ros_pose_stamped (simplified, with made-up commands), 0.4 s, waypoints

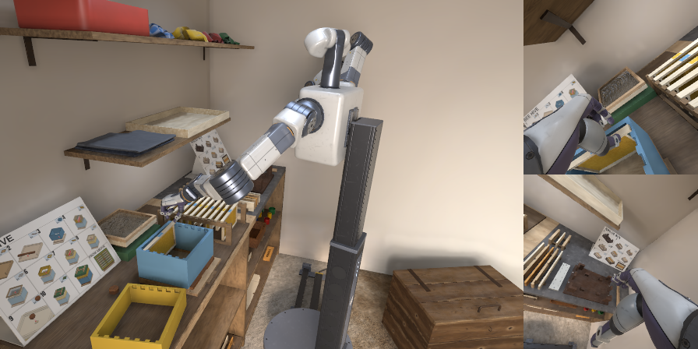R 411 -469 462, 0 0 -100, 100 0 0, 96, tips 15 -12 123, 21 106 124, 4 106 125, -13 107 122, -28 104 102. L 507 395 191, 19 5 -98, -95 -25 -20, 11, tips 15 -28 124, 15 -64 125, 6 -43 75, -10 -40 66, -22 -39 60. Base. Camera -354 1207 835, 46 -81 -36, -86 -51 5
right_pose: {position: {x: 0.4115, y: -0.4694, z: 0.4622}, orientation: {x: 0.707, y: 0.707, z: 0.000, w: 0.001}}
right_gripper: {position: 0.0960}
right_thumb: {thumb_x: 0.0150, thumb_y: -0.0120, thumb_z: 0.1231}
right_index: {index_x: 0.0211, index_y: 0.1056, index_z: 0.1242}
right_middle: {middle_x: 0.0040, middle_y: 0.1063, middle_z: 0.1253}
right_ring: {ring_x: -0.0125, ring_y: 0.1067, ring_z: 0.1216}
right_little: {little_x: -0.0281, little_y: 0.1044, little_z: 0.1022}
left_pose: {position: {x: 0.5072, y: 0.3954, z: 0.1915}, orientation: {x: -0.788, y: 0.608, z: -0.061, w: 0.079}}
left_gripper: {position: 0.0105}
left_thumb: {thumb_x: 0.0146, thumb_y: -0.0283, thumb_z: 0.1243}
left_index: {index_x: 0.0151, index_y: -0.0644, index_z: 0.1250}
left_middle: {middle_x: 0.0063, middle_y: -0.0433, middle_z: 0.0747}
left_ring: {ring_x: -0.0099, ring_y: -0.0404, ring_z: 0.0661}
left_little: {little_x: -0.0215, little_y: -0.0394, little_z: 0.0597}
base: {forward: 0.0000, left: 0.0000, turn_left: 0.000}

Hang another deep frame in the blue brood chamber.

right_pose: {position: {x: 0.4113, y: -0.4695, z: 0.4622}, orientation: {x: 0.707, y: 0.707, z: 0.000, w: 0.000}}
left_pose: {position: {x: 0.5099, y: 0.3978, z: 0.1718}, orientation: {x: -0.788, y: 0.607, z: -0.064, w: 0.081}}
left_gripper: {position: 0.0107}
left_thumb: {thumb_x: 0.0148, thumb_y: -0.0287, thumb_z: 0.1243}
left_index: {index_x: 0.0149, index_y: -0.0649, index_z: 0.1251}
left_middle: {middle_x: 0.0062, middle_y: -0.0432, middle_z: 0.0747}
left_ring: {ring_x: -0.0100, ring_y: -0.0406, ring_z: 0.0661}
left_little: {little_x: -0.0207, little_y: -0.0393, little_z: 0.0591}
